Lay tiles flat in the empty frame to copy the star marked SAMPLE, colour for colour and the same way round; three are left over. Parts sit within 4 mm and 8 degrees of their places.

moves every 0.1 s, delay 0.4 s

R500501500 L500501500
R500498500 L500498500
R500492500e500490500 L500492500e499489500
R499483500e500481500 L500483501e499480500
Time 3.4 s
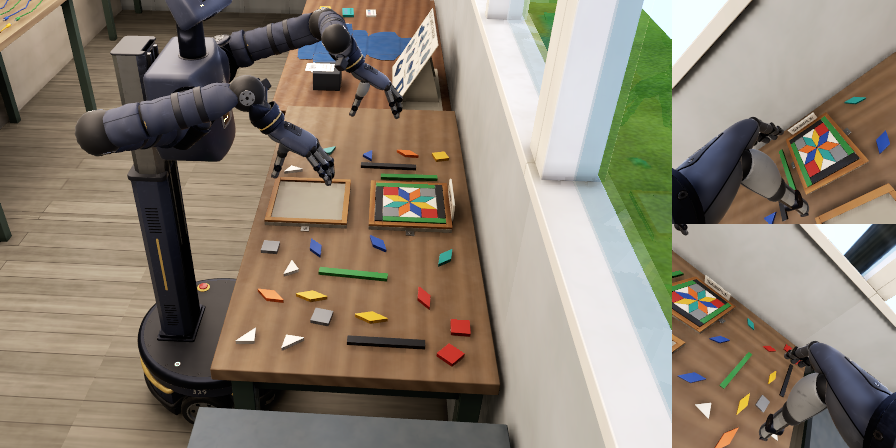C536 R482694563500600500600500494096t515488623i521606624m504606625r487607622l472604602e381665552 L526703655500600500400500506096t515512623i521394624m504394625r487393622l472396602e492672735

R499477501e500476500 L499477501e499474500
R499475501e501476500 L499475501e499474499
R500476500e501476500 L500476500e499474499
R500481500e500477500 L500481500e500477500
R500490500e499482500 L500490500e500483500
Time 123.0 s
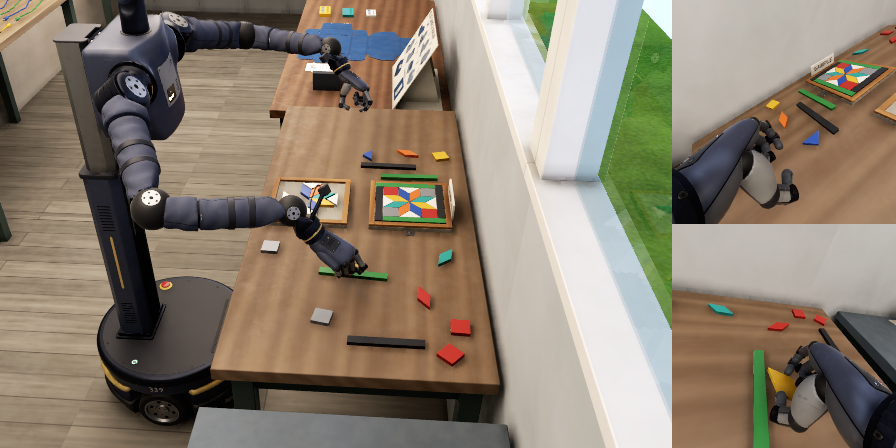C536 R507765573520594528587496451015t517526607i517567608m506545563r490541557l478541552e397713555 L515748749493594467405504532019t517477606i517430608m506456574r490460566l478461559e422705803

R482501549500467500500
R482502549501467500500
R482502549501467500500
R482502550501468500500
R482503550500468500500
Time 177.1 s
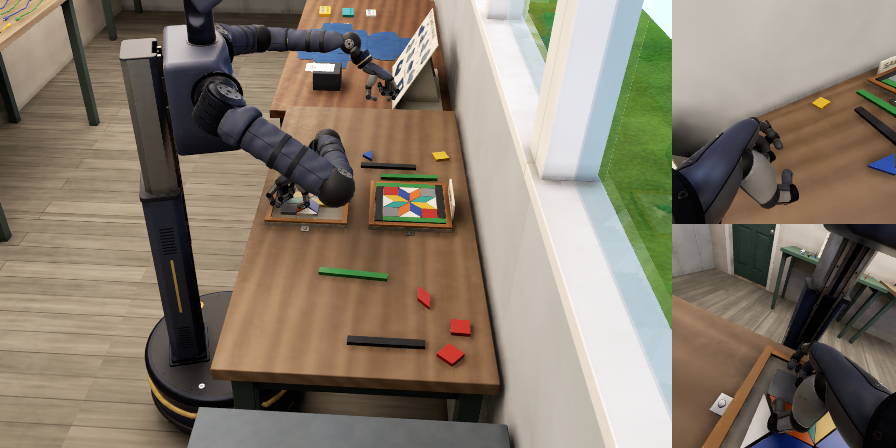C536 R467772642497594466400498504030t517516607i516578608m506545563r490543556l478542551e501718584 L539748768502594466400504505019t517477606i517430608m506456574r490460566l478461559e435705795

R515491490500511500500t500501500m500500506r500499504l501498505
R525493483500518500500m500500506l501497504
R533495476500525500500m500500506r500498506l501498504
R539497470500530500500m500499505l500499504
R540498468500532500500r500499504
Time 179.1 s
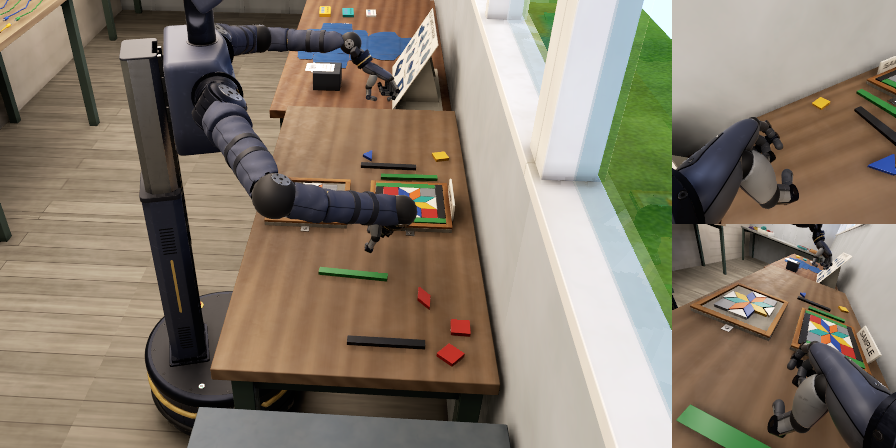C536 R524762589467594511523497597031t516515607i516579608m506544574r490541565l479539559e467693537 L539748768502594466400504505019t517477606i517430608m506456574r490460566l478461559e435705795

R524503458500532499500
R523504457500532500500
R522504457500533500500
R521504457499533500500
R520505456499533499500
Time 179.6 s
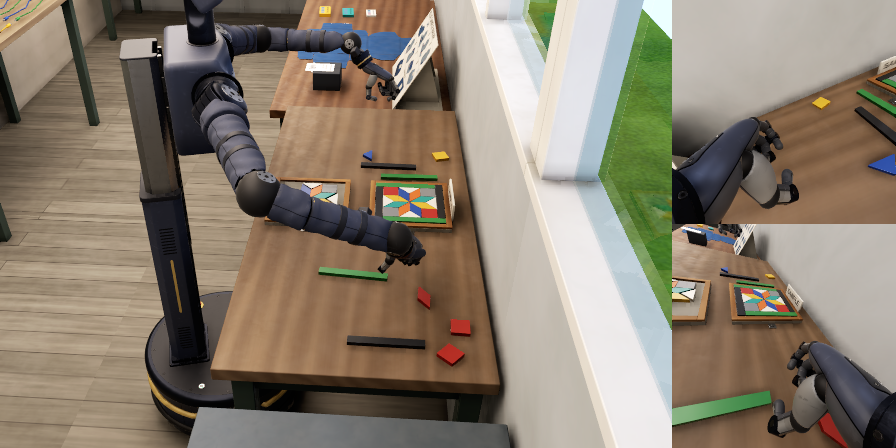C536 R539763567479594528574497567031t516515607i516579608m506544574r490541565l479539559e460690534 L539748768502594466400504505019t517477606i517430608m506456574r490460566l478461559e435705795

R519506456499532499500
R519506456500532500500
R518506455500533500500
R517507455499533500500
R516507455499533499500
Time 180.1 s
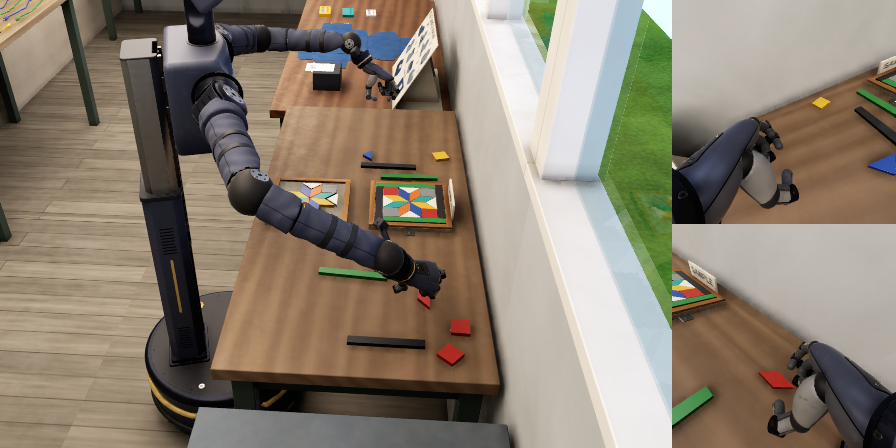C536 R551765544498594535599497513031t516515607i516579608m506544574r490541565l479539559e458688533 L539748768502594466400504505019t517477606i517430608m506456574r490460566l478461559e435705795

R516507457499531499500e512500505
R513506461499527500500
R511505468499522500500
R507506477499516500500
R505504486500510500500
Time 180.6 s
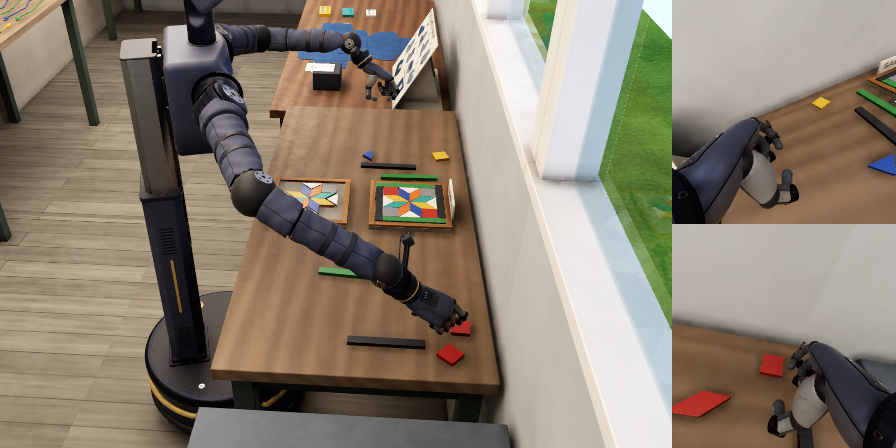C536 R561767519519594530589497454031t516515607i516579608m506544574r490541565l479539559e462690534 L539748768502594466400504505019t517477606i517430608m506456574r490460566l478461559e435705795

R503503493500505500500
R501502496
R501502499499501500500
hold
hold
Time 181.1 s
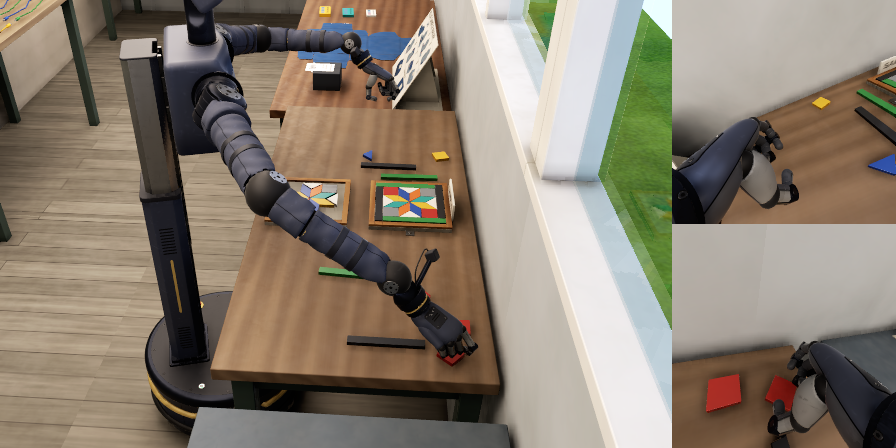C536 R565769506527594523570497429031t516515607i516579608m506544574r490541565l479539559e467692537 L539748768502594466400504505019t517477606i517430608m506456574r490460566l478461559e435705795

hold
hold
R500507501
R499512502500501501500
R500515502
R500514501
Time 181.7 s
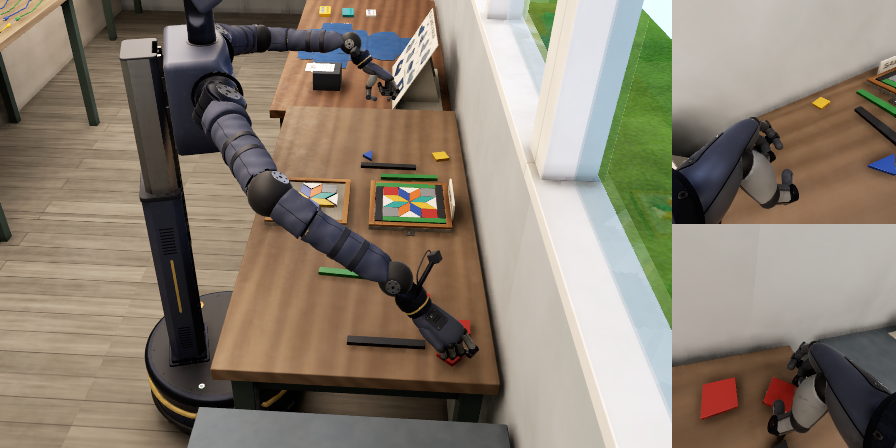C536 R565769506527594521569496428031t516515607i516579608m506544574r490541565l479539559e467692537 L539748768502594466400504505019t517477606i517430608m506456574r490460566l478461559e435705795

R500512500
R500508500
hold
R500502499
hold
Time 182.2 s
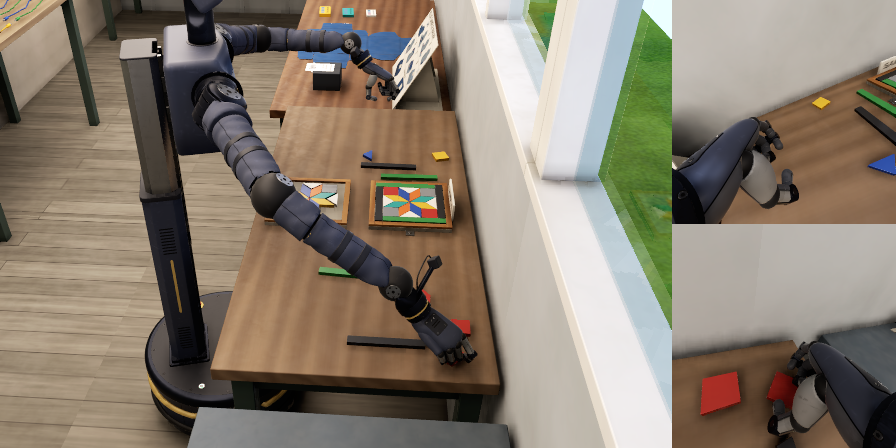C536 R565775507527594521569497428031t516515607i516579608m506544574r490541565l479539559e469695538 L539748768502594466400504505019t517477606i517430608m506456574r490460566l478461559e435705795

hold
hold
Rt501505499i501495500
hold
Rt500504499
